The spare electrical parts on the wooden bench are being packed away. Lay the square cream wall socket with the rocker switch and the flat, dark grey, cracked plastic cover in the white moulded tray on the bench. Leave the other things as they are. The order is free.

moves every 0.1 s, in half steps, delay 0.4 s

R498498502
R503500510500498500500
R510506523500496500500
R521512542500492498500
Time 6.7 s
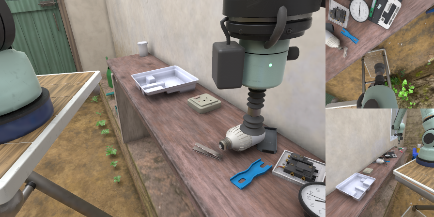C529 R521540300500600500497500400040e469419331

R531516561500486498500
R538520575500484500500
R544524582500484498500
R547526586500482498500
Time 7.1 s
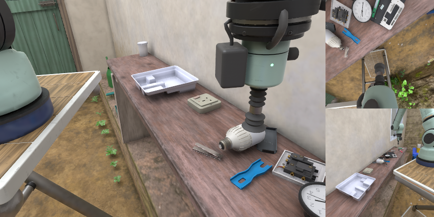C529 R524542305500600500501500400040e471420332

R545526586500482498500
R545524586500482498500
R545524586500482498500
R545526586500482498500
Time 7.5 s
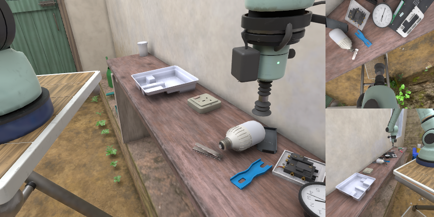C529 R533546320501600500512500401040e476422337

R546528584500482498500
R544534582500482498500
R544538582500482498500
R540546577502482498500
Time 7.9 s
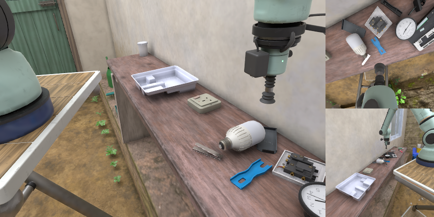C529 R545554341502600500528500404040e486430348

R537554571502482498500
R531562559500482498500
R523564544500484498500
R512556525500488498500
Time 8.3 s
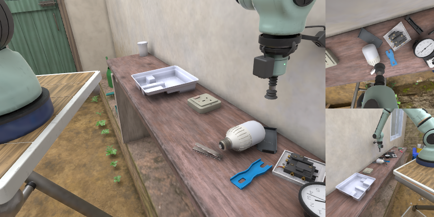C529 R555563359502600501541500409040e495439356

R505542510500492498500
R500522502500496498500
R498508500
hold
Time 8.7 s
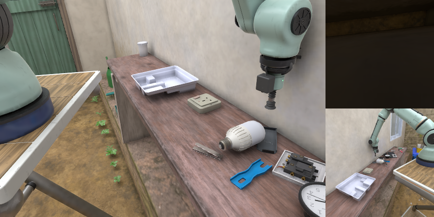C529 R560577369503600501551500414040e503451363

hold
hold
hold
hold
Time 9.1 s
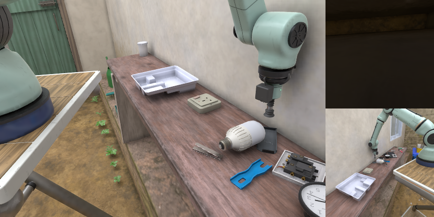C529 R561580370503600501553499415040e505454363

R496494498
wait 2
R498500500500498500500
R500514500500494500500
R502530498500488500500
R502546498500480500500
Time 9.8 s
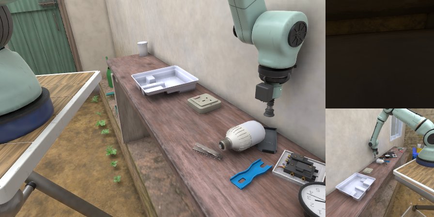C529 R560580370503600501553499415040e504453363

R502556500498476500500
R502552500498482500500
R500540500500492500500
R498524500
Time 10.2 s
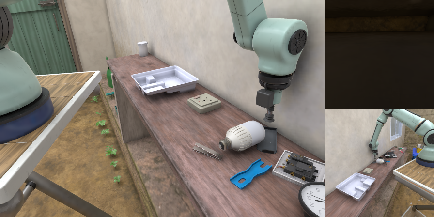C529 R561586369503600502561499421040e508458362

R498514502
hold
R498500500
R498498500500500498460
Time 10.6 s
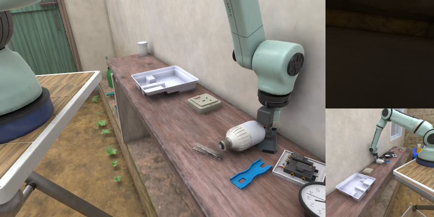C529 R561596369503600501567499426040e511466363

hold
R498498500500500500500
hold
hold
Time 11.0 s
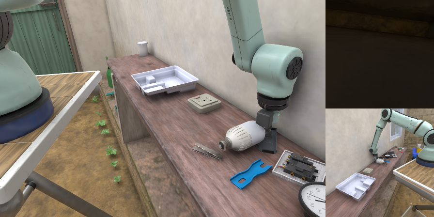C529 R562597369503600501567499426040e512466363

hold
hold
hold
R503494488
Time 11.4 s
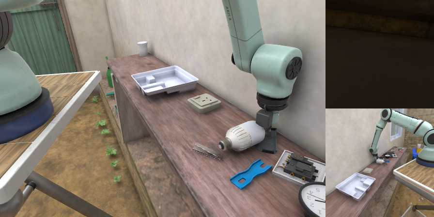C529 R561597369503600501567499426000e512466364

R508490479
R508484479
R505478482
R503474486
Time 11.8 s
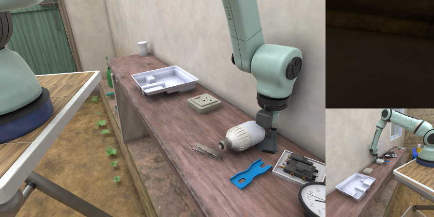C529 R561597369503600501567499426000e512466364

R501472490
R500468494
R498462500
R489452515
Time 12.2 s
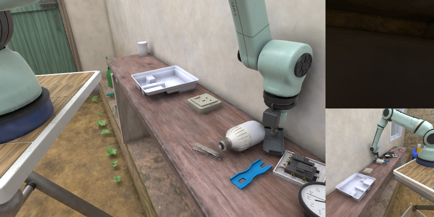C529 R563592364503600501567499426000e511463359

R479448534500502500500
R467462560500508500500
R453482583500516502500
R449494592500520500500
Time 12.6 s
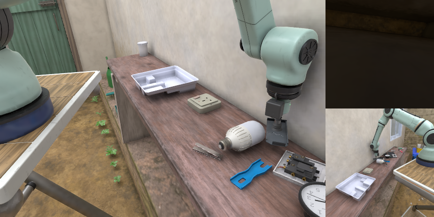C529 R563586364503600501567499426000e509459358

R446500594500520500500
R446500594500522500500
R446500594500522500500
R448500594500522500500
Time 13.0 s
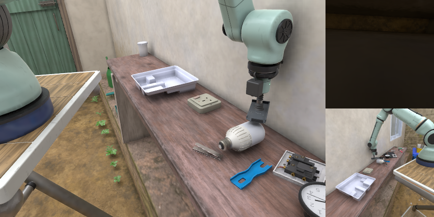C529 R554579382503600501559499419000e501451371

R446502594500522502500
R446502594500520502500
R448500594500520500500
R446500594500522500500
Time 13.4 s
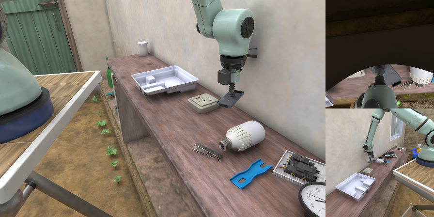C529 R542580403503600500544499410000e492451389

R447502592500522500500
R447502592500522500500
R446502594500522500500
R448500594500522500500
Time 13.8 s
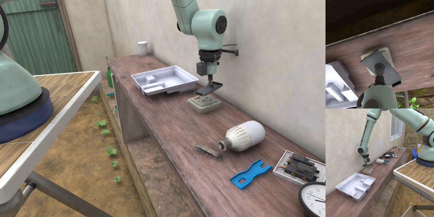C529 R531580424502600500529499404000e482452404

R449500592502520500500
R451500586502520500500
R456500575500518500500
R465502557500512500500
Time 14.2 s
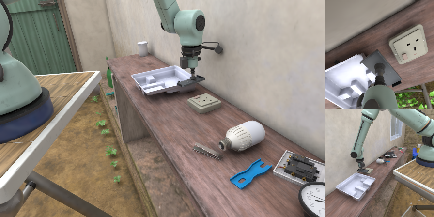C529 R519581445502600499512499401000e470456417

R479500538500508500500
R489498517
hold
R500498498
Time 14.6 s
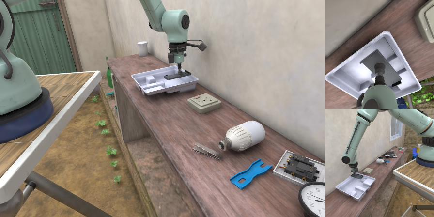C529 R510582462502600499499499400000e461460425

hold
hold
hold
hold
R500500498
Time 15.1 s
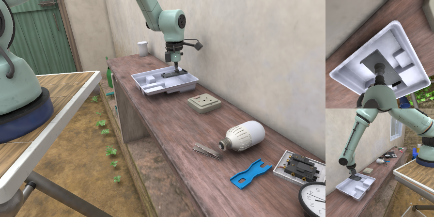C529 R509582464501600499497499400000e460461426

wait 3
R498512498
R498526496
R500538496500502498500
R500544496
R498538498
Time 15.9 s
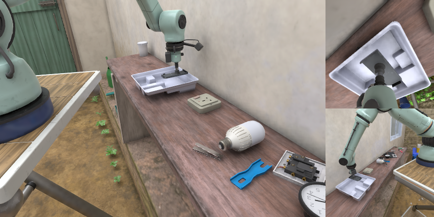C529 R509582464501600499497499400000e460461426

R498528498
R500518500
R500512500
R498506498
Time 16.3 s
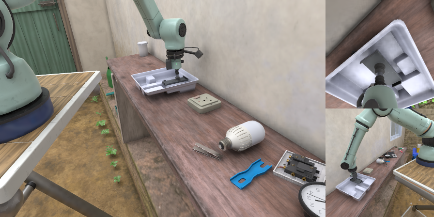C529 R509591463502600499496499400000e462468429

hold
hold
hold
hold
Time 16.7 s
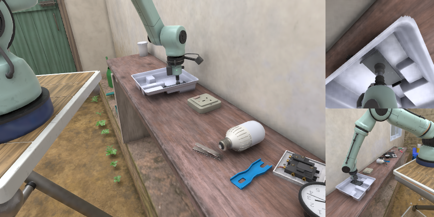C529 R509595463502600499496499400000e463471430

hold
R498498502
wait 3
R498500498500500500530
hold
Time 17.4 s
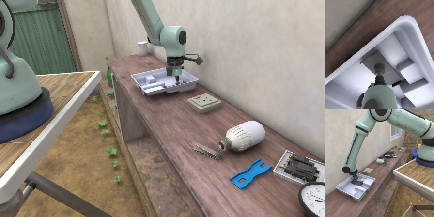C529 R509595463502600499496499400000e462471430

hold
R500498500
hold
hold
R498494498
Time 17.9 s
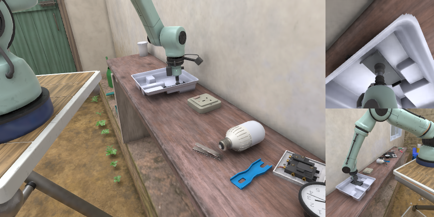C529 R509595463502600499496499400040e462471430

R498486498
R498468498
R500448496
R507434487
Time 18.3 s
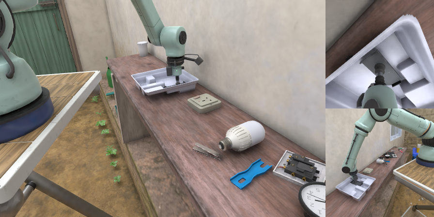C529 R509595463502600499496499400040e462471430

R516428469502500502500
R528440446
R540466425
R549486412
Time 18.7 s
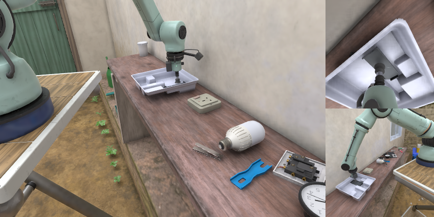C529 R509587463502600499496499400040e461463427

R554496406500502502500
R551500410
R547506417
R535514435
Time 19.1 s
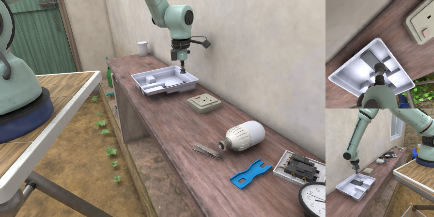C529 R517577449501600500496500400040e468454417

R519520459
R510516481500500500500
R503506492
R498500500
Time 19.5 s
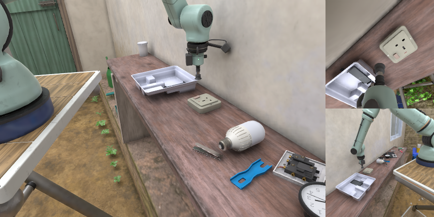C529 R528578430500600500496500400040e478453408

hold
R498498500
R498506496
R498520494500502500500
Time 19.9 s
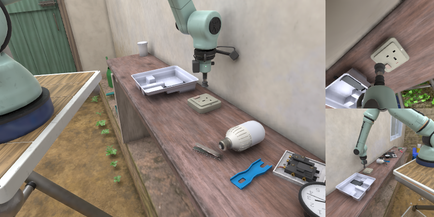C529 R530581426500600500496500400040e480455408

R498528494
R500532496
R500528496500500500460
R498518498
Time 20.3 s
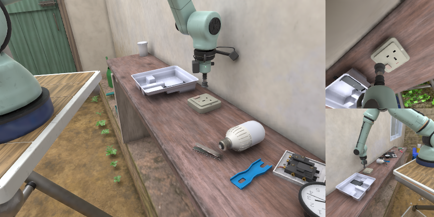C529 R530583426500600500495500400040e481456408

R496508498
R498502500
hold
hold
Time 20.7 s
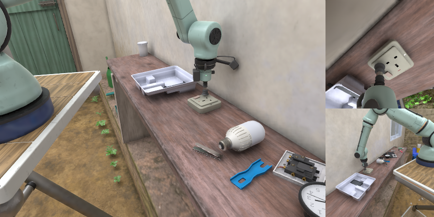C529 R531590425500600500495500400040e484461410

hold
hold
R498486500
R498468500
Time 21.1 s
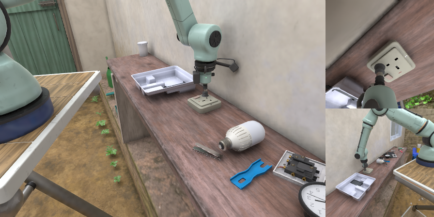C529 R530591425500600500495500400000e484461410

R496448504
R493432513
R485432533500502500500
R476444552
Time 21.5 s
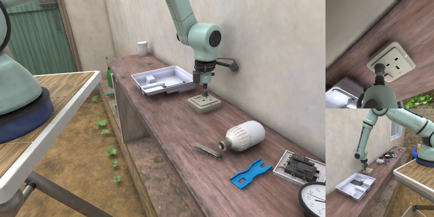C529 R530589426500600500495500400000e483459409

R466466574500502500500
R461486587500502500500
R459496593500502500500
R459498593500504500500
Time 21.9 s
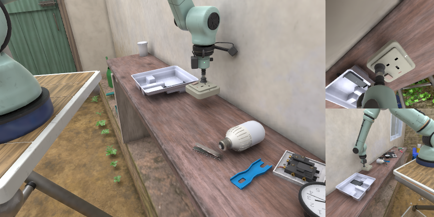C529 R528575431500600500494500400000e475450409

R459498593
R459498593500502498500
R459498593500504498500
R459498591
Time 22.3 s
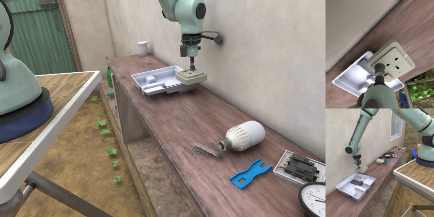C529 R520572450500600500492500400000e466454418

R463502583502502500500
R468506572502502500500
R476510550500502500500
R486514529
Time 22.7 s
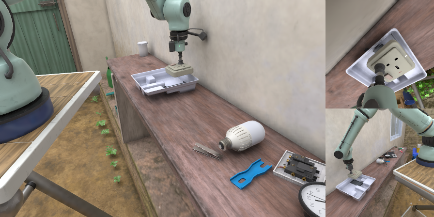C529 R511572471500600500489500401000e458460427

R495508512
hold
hold
hold
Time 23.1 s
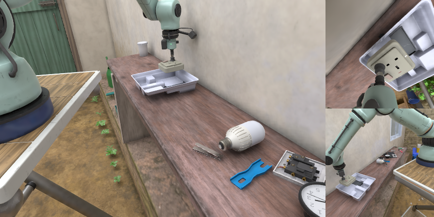C529 R505574485500600500488500401000e455467432

R500514500
R502530502
R502538502500502502500
R500538500
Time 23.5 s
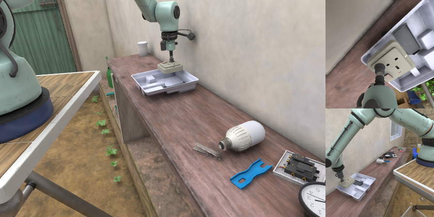C529 R504575486500600500488500401000e455467432

R500532500
R498524498
R496518498
R496516498
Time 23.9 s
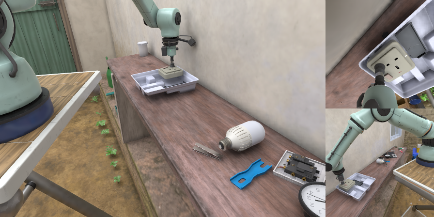C529 R505584487499600500487500401000e457474434

R496508498
hold
hold
hold
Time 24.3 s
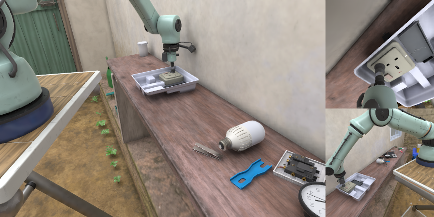C529 R505589487499600500487500401000e458477435

R498500500500500500530
hold
hold
hold
hold
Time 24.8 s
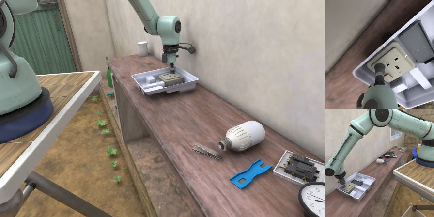C529 R505589486499600500487500401000e458477435

hold
R500494498
R500488498
R498478498
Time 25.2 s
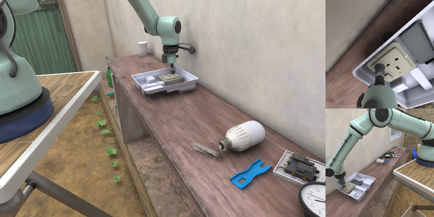C529 R504589487499600500487500401040e457477435

R494466498
R490450495
R485434493
R477432490
R473436490
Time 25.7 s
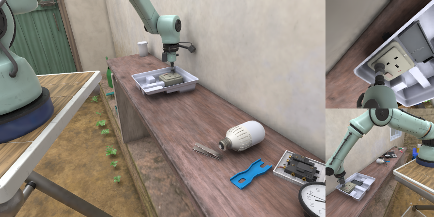C529 R504586486499600500487500401040e457474434

R477448490
R483462491
R489478493
R494490498
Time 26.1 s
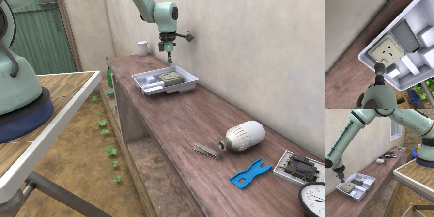C529 R501574485499600500487500401040e454465431

hold
R498498498
hold
hold
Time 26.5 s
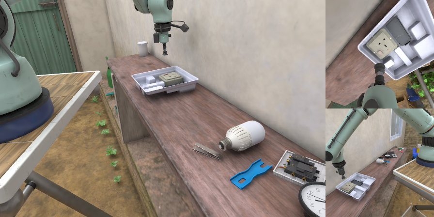C529 R498566484499600500487500401040e450458429

hold
hold
hold
hold
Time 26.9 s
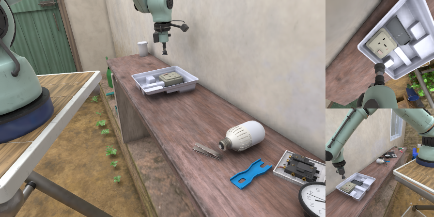C529 R498566484499600500487500401040e450458429

hold
hold
hold
hold
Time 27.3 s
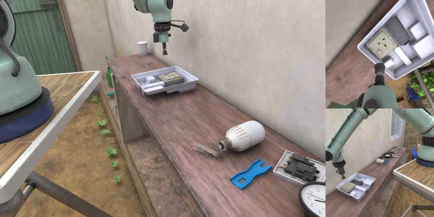C529 R498566484499600500487500401040e450458429

done
